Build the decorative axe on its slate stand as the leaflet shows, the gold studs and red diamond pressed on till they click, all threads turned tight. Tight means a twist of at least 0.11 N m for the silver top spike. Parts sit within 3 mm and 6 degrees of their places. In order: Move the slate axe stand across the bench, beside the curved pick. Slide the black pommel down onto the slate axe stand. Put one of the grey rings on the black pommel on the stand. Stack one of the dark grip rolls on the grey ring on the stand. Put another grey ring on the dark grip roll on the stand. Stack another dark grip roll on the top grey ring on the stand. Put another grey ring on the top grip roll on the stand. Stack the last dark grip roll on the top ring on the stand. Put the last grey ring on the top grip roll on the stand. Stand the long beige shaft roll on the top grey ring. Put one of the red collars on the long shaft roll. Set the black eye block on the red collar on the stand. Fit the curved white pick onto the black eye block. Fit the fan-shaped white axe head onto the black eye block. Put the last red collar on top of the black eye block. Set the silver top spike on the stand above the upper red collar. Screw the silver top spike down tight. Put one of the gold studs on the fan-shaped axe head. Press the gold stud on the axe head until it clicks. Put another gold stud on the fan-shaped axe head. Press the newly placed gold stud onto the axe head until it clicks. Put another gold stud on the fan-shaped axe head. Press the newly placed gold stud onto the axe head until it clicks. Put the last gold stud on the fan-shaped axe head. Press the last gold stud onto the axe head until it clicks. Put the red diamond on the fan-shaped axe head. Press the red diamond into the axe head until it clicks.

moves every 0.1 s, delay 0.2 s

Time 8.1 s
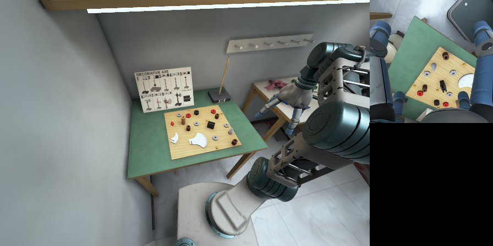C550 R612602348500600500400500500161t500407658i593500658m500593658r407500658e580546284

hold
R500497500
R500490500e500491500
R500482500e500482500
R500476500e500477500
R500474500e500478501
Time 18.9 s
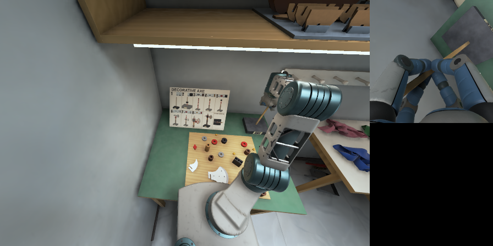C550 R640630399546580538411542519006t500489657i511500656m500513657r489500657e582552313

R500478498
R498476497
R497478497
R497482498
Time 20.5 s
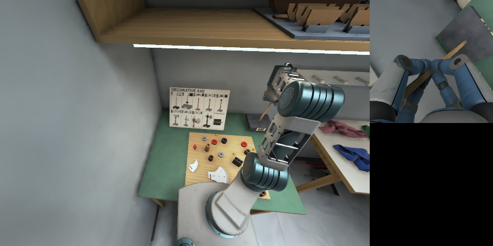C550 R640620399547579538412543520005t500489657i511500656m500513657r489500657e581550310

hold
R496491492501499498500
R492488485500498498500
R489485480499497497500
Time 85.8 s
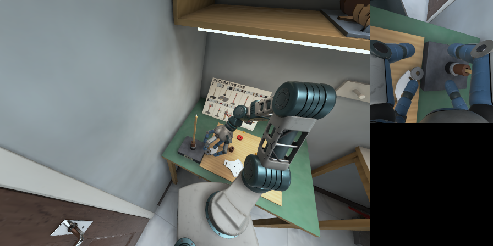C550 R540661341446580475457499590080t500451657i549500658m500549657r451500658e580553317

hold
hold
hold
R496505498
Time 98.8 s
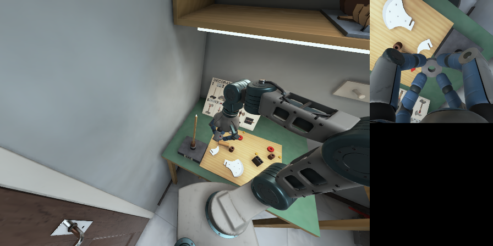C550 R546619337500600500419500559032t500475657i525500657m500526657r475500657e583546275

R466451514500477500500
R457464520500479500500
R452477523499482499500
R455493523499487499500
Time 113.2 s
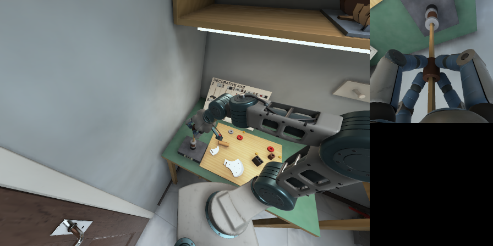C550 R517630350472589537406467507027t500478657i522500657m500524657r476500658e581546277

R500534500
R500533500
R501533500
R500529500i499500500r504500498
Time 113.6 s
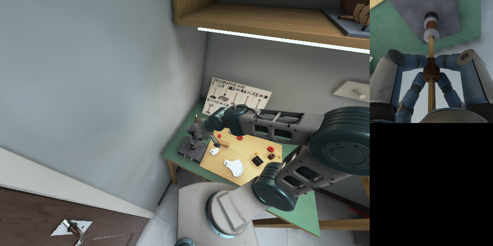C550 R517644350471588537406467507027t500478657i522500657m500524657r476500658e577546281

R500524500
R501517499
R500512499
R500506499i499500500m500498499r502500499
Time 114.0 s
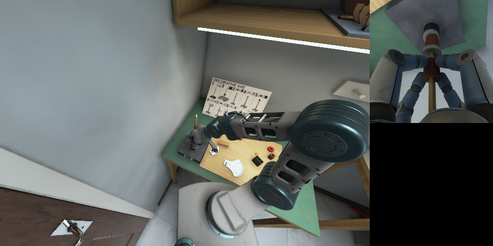C550 R517654350471588537406466507027t500478657i522500657m500524657r477500658e572547287

Rt500499500i501500500m500499500r501500500
Rt500498500i502500500m500502500r498500500
Rt500495500i505500500m500504500r496500500
Rt500491500i509500500m500509500r491500500
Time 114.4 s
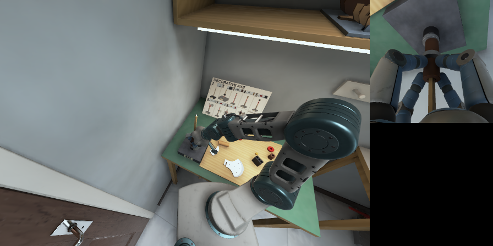C550 R517656349471588537406466507029t500477657i523500657m500525658r476500658e571548288

R500500500m500507500
Rm500504500r495500500
hold
hold
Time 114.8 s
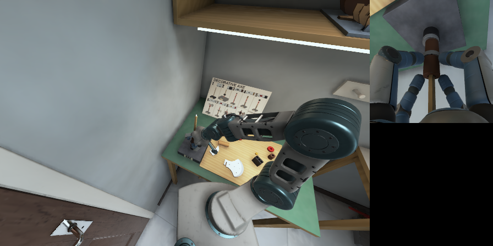C550 R517656349471588537406466507045t500469657i532500657m500532658r468500658e571548288

Rt500499501
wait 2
R502493497
R506486493
R511480487
R516478481t500496500i504500500m500504500r496500500e522496468
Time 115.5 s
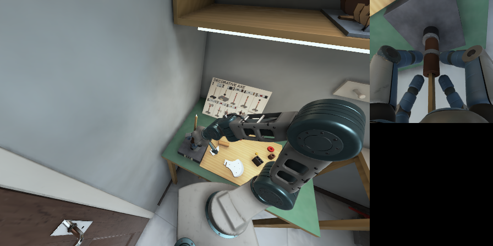C550 R519653348471588537406466507046t500468658i532500657m500532658r468500658e574547285

R523479478498502497500e524497464
R532481476495504494500
R542484481491508491500
R551487487487511488500
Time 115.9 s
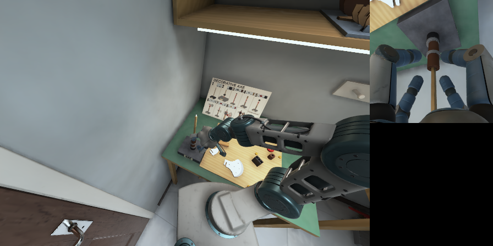C550 R528645339476590535405470510053t500464658i536500657m500536658r464500658e584546271

R558492490485515487500
R562499493485518488500
R564505494486520490500
R565510494488520492500
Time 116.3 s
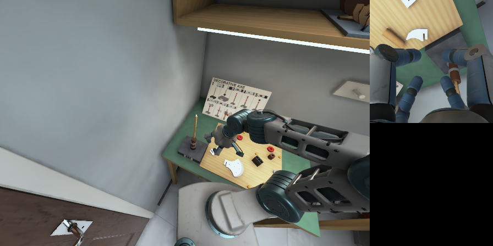C550 R552641334496598520406489533054t500464658i536500657m500536658r464500658e587546264

R565513495490521494500
R565514495492521494500
R565516495494521494500
R564518494496521495500
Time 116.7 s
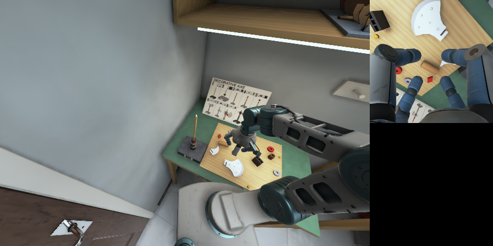C550 R579646331508600505420504560054t500464658i536500657m500536658r464500658e584546266

R564519493498521496500
R563519492500520496500
R562520490501521497500
R560522487502522498500e518508511
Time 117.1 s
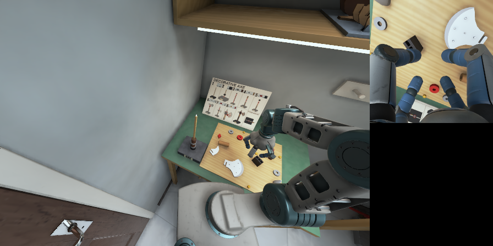C550 R605654327513599497441510580054t500464658i536500657m500536658r464500658e586547272

R556525483503522500500
R552527479504523502500
R545529476504523505500
R537530474504522507500
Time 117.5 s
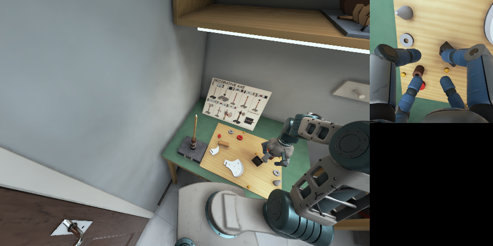C550 R628664321511599496469507595054t500464658i536500657m500536658r464500658e595551276

R526525476504518506500
R516518482503512505500
R507510490502506503500
hold
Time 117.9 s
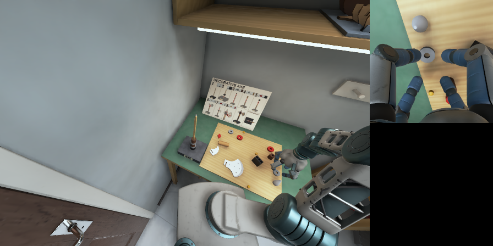C550 R640674311501600499494501600054t500464658i536500657m500536658r464500658e606555276

hold
hold
R500507500
R500515500500501500500
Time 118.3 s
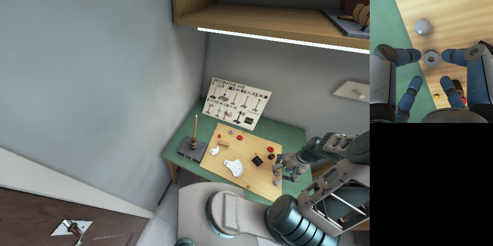C550 R640675310500600500495500600054t500464658i536500657m500536658r464500658e607556275

R500520501
R500520501
R499515500500500499500
R499509500
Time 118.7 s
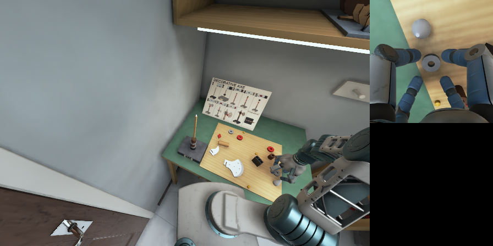C550 R640682310500600500496500600054t500464658i536500657m500536658r464500658e611559279

R499504500
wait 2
Rt500513500i488500500m500488500r513500500
hold
Rt500509500i492500500m500491500r509500500
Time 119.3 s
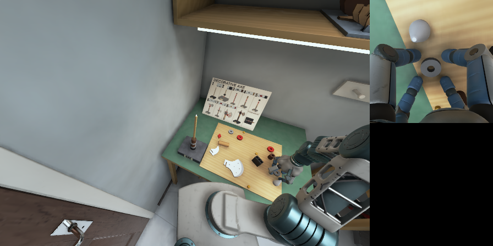C550 R640684310501600500496500600054t500464658i536500657m500536658r464500658e612560281

Rt500505498i494500498m500493498r507500498
Rt500505497i492500496m500491496r509500496
Ri492500497
Rt500505498m500492497
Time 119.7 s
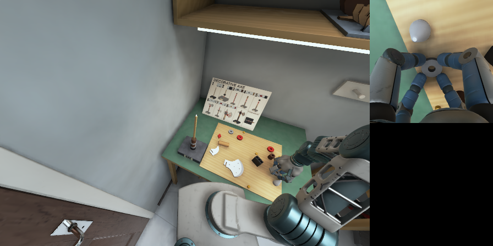C550 R640684310501600500496500600033t500475657i526500657m500526657r475500658e612560281

hold
hold
R500495500
R499488500
R495476504500498500500
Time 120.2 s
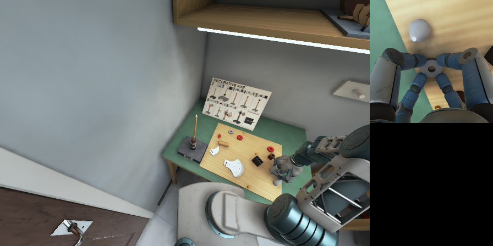C550 R640684310501600500496500600031t500476657i526500657m500526657r475500657e611560280

R490467508500495500500
R481459515499491500500
R473455520499488501500
R465453523500485501500
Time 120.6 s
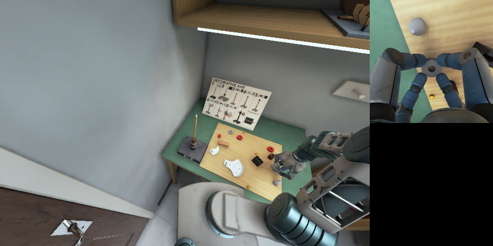C550 R636671314501600500490500599031t500476657i526500657m500526657r475500657e603553276

R461454522500484501500
R458455521499484500500
R455456521499484500500
R453458519500484501500
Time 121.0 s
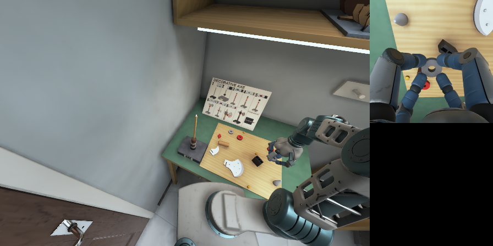C550 R621652323501600500468500595031t500476657i525500657m500526657r475500657e591548269

R452458517500485501500
R451459515499485501500
R450459515499485501500
R450460514499485501500
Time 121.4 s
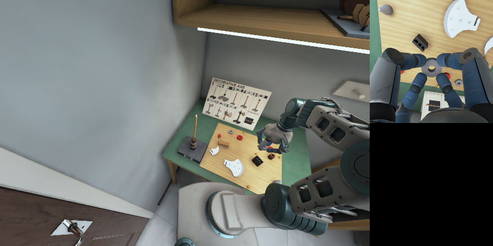C550 R601634330501600500448500586031t500476657i525500657m500526657r475500657e585546263

R449460513500485501500
R448461513500485501500
R448461512499485501500
R448462512499485501500
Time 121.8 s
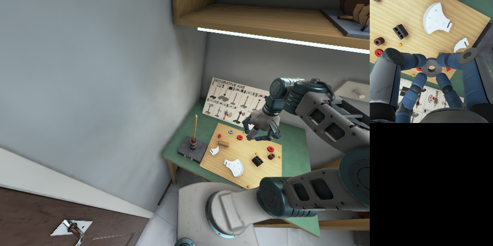C550 R580617335501600501431500573031t500476657i525500657m500526657r475500657e584546263

R447463512499484500500t500504499i492500497
R445465512499484500500
R444468513500483500500
R443471514500483500500
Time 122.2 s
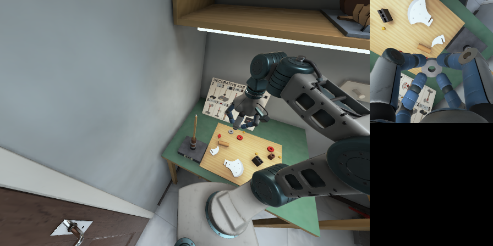C550 R558602340500600500417500556031t500475657i525500657m500526657r475500657e582546273

R441476514500482500500
R438484514500481501500
R440493515500480501500
R449503513500483501500
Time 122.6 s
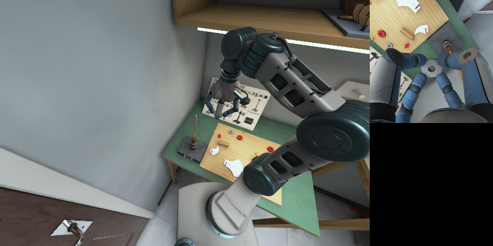C550 R534591346501600500406500533031t500475657i525500657m500526657r475500657e574546289

R461511511500487500500e479506523
R478512506500492500500
R492511501
R497507501
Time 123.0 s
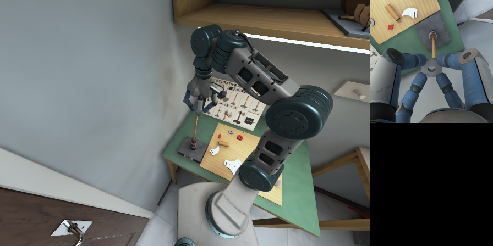C550 R517594350501600500401501514031t500475657i525500657m500526657r475500657e564548299

hold
R500500500500500501500
hold
hold
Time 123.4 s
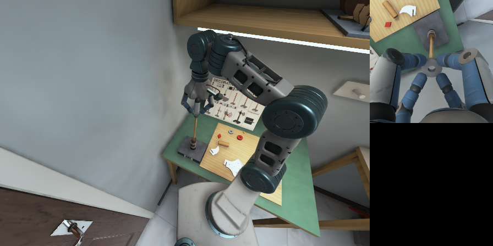C550 R517596351500600500401500513031t500475657i525500657m500526657r475500657e564548299

hold
Rt500503499i493499498m500494498r506499498
Rt500502499i494499498m500495498r505499498
Ri495499498
Rt500502500i495499498m500496499r504499499
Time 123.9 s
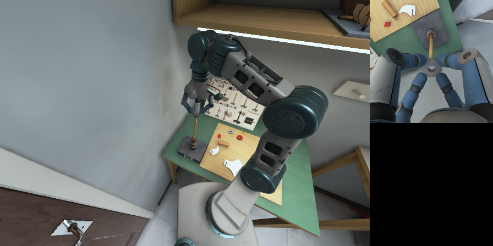C550 R517596351500600500401500513032t500475657i525500657m500526657r475500657e564548299

Ri495499498r504499499
Rt500502500i496499499r504499499e499494496
R500502500m500496499r504499499
R498505499r504499499
R502507498r504499499
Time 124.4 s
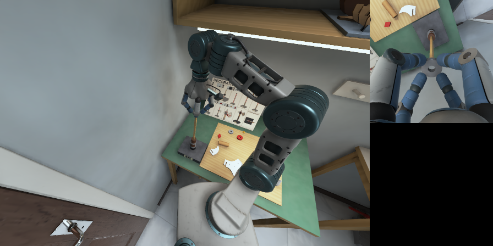C550 R517596351499600500401499513032t500475658i526500657m500526657r475500658e563546298

R502509499501500500500r504499498
R499512501m500497499r504499498
R499514500
R501519500
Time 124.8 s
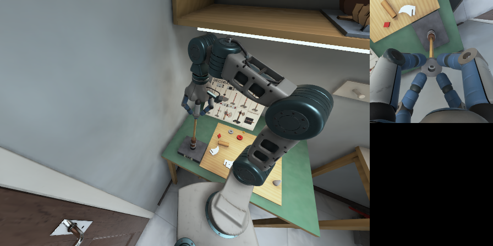C550 R517599350500600500401500513032t500475658i526500658m500526658r475500658e565546297

R501525500
R500528500503500502500
R501527499506500504500r503499499
R502524498511500508500
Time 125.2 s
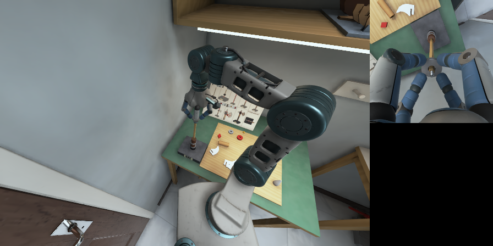C550 R517609350500600501401500513032t500475658i526500658m500526658r475500658e566546296

R502521498515500512500
R502519497518500514500
R502519497518500515500
R501523499515500512500e524500474
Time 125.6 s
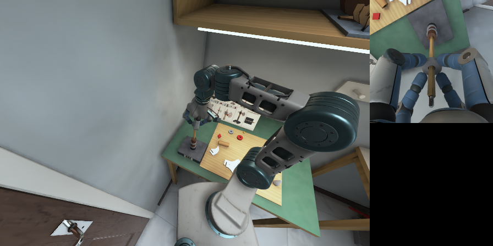C550 R517619350487598518402485512030t500475658i526500658m500524657r477500657e577546286

R501526499512500509500
R500530500507500506500
R499533501
R500534502
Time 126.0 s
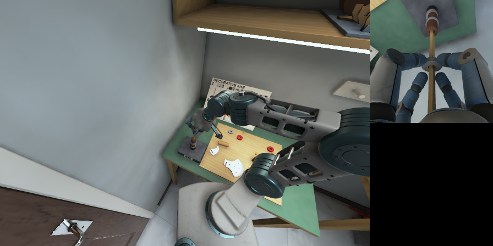C550 R517629350473589537405468507029t500475658i525500657m500523657r478500657e583547279

R500534502
R499531502t500501499i497499498e483499510
R499525501i497499498
R499518501i496499499
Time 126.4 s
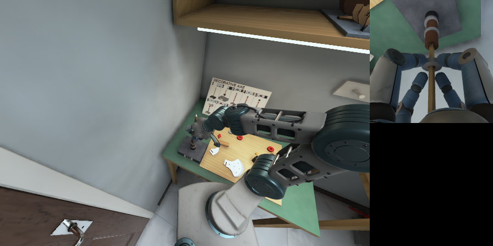C550 R517643350472588537406467507029t500475658i525500657m500523657r478500657e578546283

R499512502i497499500
R500506501t500501500i499500500
Rt500499500i501500500m500501500r499500500
Rt500497500i503500499m500503500r497500500
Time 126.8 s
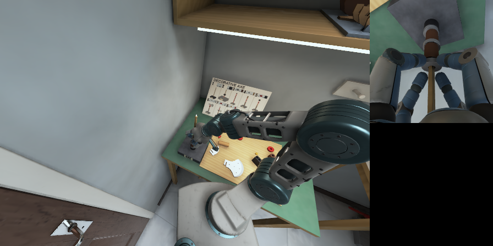C550 R517649350472588537406467507029t500475657i526500657m500523657r478500657e575546285

Rt500495500i505500500m500505500r495500500
Rt500489500i511500500m500511500r488500500
Rt500491500
Ri505500500m500508500
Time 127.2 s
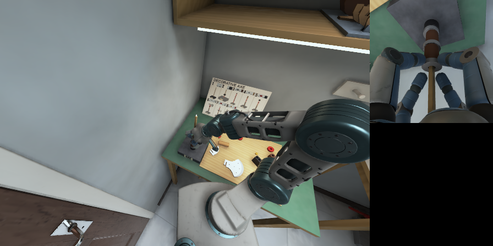C550 R517650350472588537406467507036t500471657i529500657m500527657r474500657e575546285

Rm500504501r496500501
hold
hold
Rr499500500
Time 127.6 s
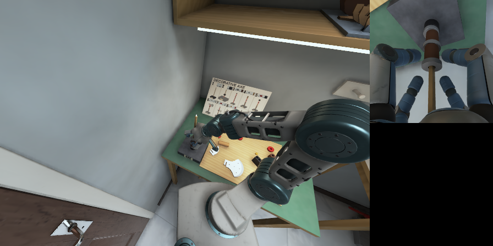C550 R517650350472588537406467507054t500464657i536500657m500536658r464500658e575546285

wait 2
R502493497
R505486494
R510480487
R515479483t500504500i496500500m500496500r504500500
R522483481498501498500t500503499i496500499m500494498r505500499e521501470
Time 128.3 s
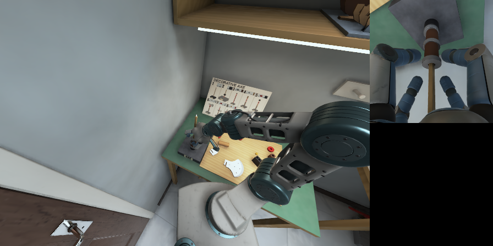C550 R519646348472588538406467507054t500464657i536500657m500536658r464500657e580546280

R530488484495503496500t500504500i497500500m500497500r504500500
R539495494491506492500t500502500i496500499m500495499r504500499
R547502506488510489500t500501501i499500501m500500501r500500501
R554507513486513487500t500502499i496500499m500496499r504500499
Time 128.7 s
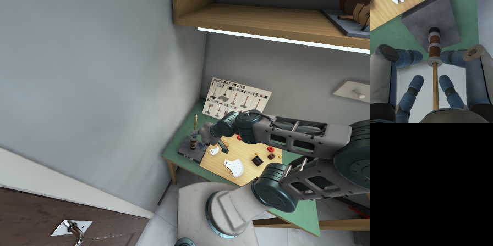C550 R529639341476591535405471511046t500467657i533500657m500532657r468500657e586546270

R559510514485514487500t500500501i501500501m500502501r499500501
R562512513487515488500
R562514511489515489500t500499501
R562515507491515491500m500501500r499500500
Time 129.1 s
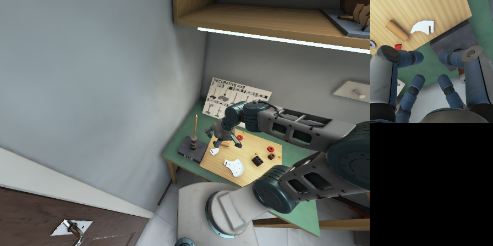C550 R553642345497598518406491532043t500468657i531500657m500530657r469500657e582546276

R563516505492515492500
R563517502494514493500
R563518500496514494500
R562519497497514496500
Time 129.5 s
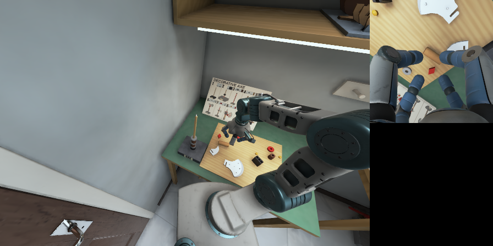C550 R579648347511599504414507551045t500468658i532500658m500532658r468500657e581547284

R562520495498514498500
R561520493499513500500
R560520490500513501500e524510508
R558520488502512502500e528512504
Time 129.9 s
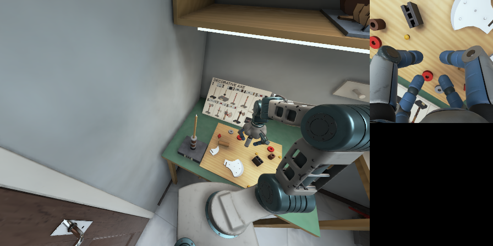C550 R605656345514599497426512566045t500468658i532500658m500532658r468500657e587550291

R556520486503512504500
R552520485503511506500
R547519485503510506500
R537515486503508506500
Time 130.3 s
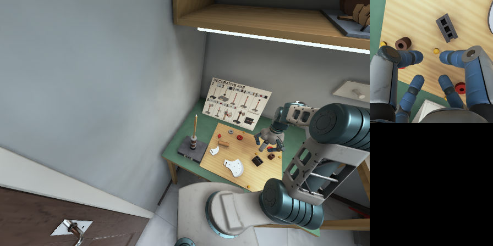C550 R628665340508600497438508578045t500468658i532500658m500532658r468500657e600555292

R525510490503505504500
R513505495502503502500
R504502498
R500500500500500500500
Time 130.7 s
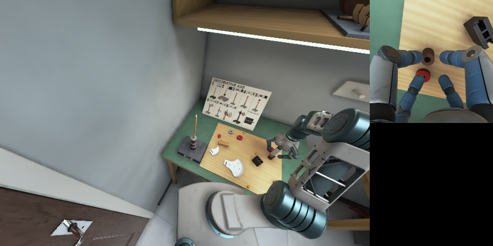C550 R641671335500600500446500584045t500468658i532500658m500532658r468500657e608559291

R499500500
hold
R500500500
R500501500
R500508500
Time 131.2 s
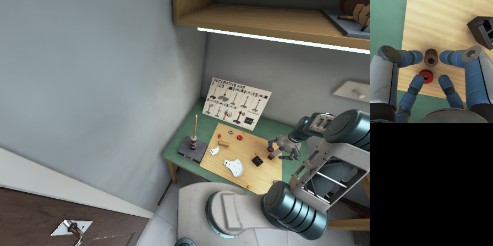C550 R642671335500600500446500584045t500468658i532500658m500532658r468500657e608559291

R500516500
R500522500
R500524500
R500518500
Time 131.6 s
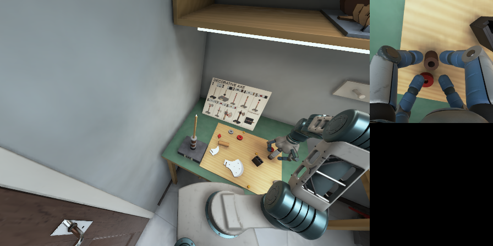C550 R642677335500600500446500584045t500468658i532500658m500532658r468500657e610561294

R500511500
hold
hold
hold
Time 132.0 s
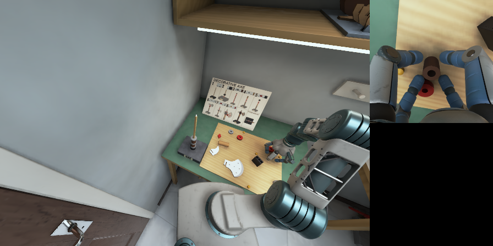C550 R642682335500600500446500584045t500468658i532500658m500532658r468500657e612564296

Rt500513500i488500500m500488500r512500500
hold
Rt500509500i491500500m500491500r509500500
Rt500505498i493500498m500493498r506500498
Rt500506496i490500495m500490495r509500496
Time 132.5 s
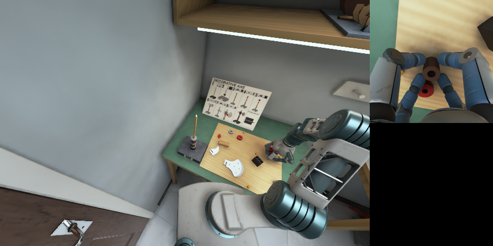C550 R642682335500600500446500584027t500478658i523500658m500524658r477500658e612563296

hold
hold
Rt500505498
hold
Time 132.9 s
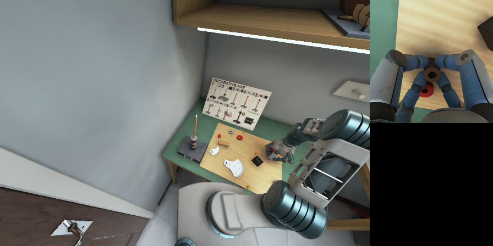C550 R642682335500600500446500584025t500479657i522500657m500523657r478500657e612563296

hold
R500495500
R499488500
R493480502500497500500
